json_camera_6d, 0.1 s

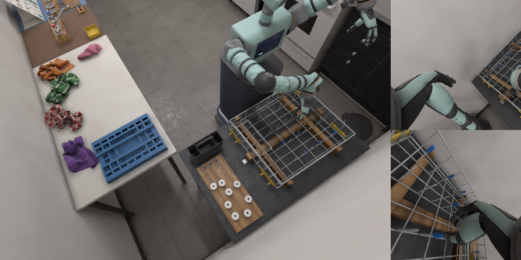R 559 -81 1206, -26 44 86, 3 89 -45, 19, tips 13 23 105, 20 55 105, 5 55 105. L 710 -406 949, 10 44 89, -52 -74 42, 81, tips 13 10 103, 18 -89 104, 3 -90 105. Base. Camera 2101, -10 -44 -89
{"right": {"position": [0.559, -0.081, 1.206], "rotation": [0.966, 0.092, 0.240, 0.026, 0.894, -0.447], "gripper": 0.019, "thumb": [0.013, 0.023, 0.105], "index": [0.020, 0.055, 0.105], "middle": [0.005, 0.055, 0.105]}, "left": {"position": [0.710, -0.406, 0.949], "rotation": [-0.850, 0.503, -0.158, -0.519, -0.742, 0.425], "gripper": 0.081, "thumb": [0.013, 0.010, 0.103], "index": [0.018, -0.089, 0.104], "middle": [0.003, -0.090, 0.105]}, "base": [0.000, 0.000, 0.000]}

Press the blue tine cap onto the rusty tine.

{"right": {"position": [0.559, -0.078, 1.214], "rotation": [0.966, 0.093, 0.240, 0.025, 0.894, -0.447], "gripper": 0.019, "thumb": [0.013, 0.023, 0.105], "index": [0.020, 0.055, 0.105], "middle": [0.005, 0.054, 0.105]}, "left": {"position": [0.710, -0.406, 0.949], "rotation": [-0.850, 0.503, -0.158, -0.519, -0.742, 0.424], "gripper": 0.081, "thumb": [0.013, 0.010, 0.103], "index": [0.018, -0.089, 0.104], "middle": [0.003, -0.090, 0.105]}, "base": [0.000, 0.000, 0.000]}
